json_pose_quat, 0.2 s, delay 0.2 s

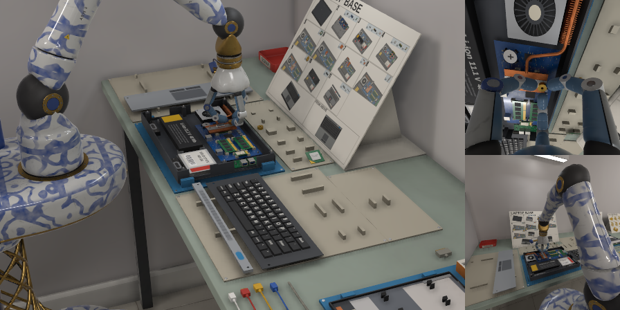R 499 10 24, 0 0 -100, 92 -38 0, 19, tips 0 -18 132, 15 9 133, -15 9 133. Base. Camera -65 -1623 832, 29 84 -46, 94 -34 -3
{"arm": {"position": [0.499, 0.010, 0.024], "rotation": [0.001, 0.831, 0.556, -0.003], "gripper": 0.019, "thumb": [0.000, -0.018, 0.132], "index": [0.015, 0.009, 0.133], "middle": [-0.015, 0.009, 0.133]}, "base": [0.000, 0.000, 0.000]}

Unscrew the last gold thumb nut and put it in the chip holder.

{"arm": {"position": [0.499, 0.009, 0.023], "rotation": [0.003, 0.992, 0.123, -0.004], "gripper": 0.020, "index": [0.015, 0.010, 0.133], "middle": [-0.016, 0.009, 0.133]}}
